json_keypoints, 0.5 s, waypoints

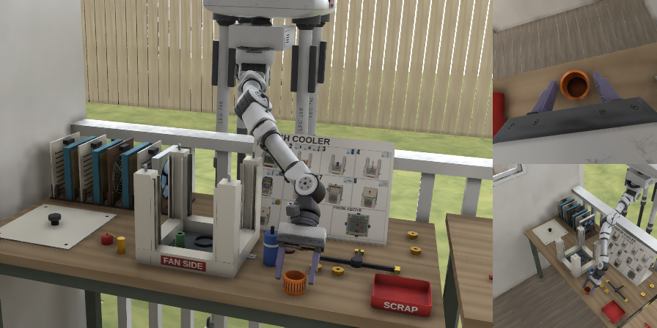R 986 308 38, 66 0 -75, 0 -100 0, 68. Base. Camera 2147 493 658, -93 -25 -29, -27 96 3
{"arm": {"points": [907.0, 308.6, 127.9, 986.5, 352.2, 38.0, 986.4, 264.6, 38.0]}, "base": [0.0, 0.0, 0.000]}

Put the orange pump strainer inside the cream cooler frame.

{"arm": {"points": [906.1, 308.6, 117.0, 986.5, 342.0, 27.8, 985.8, 274.4, 27.4]}, "base": [-0.1, -0.1, -0.001]}
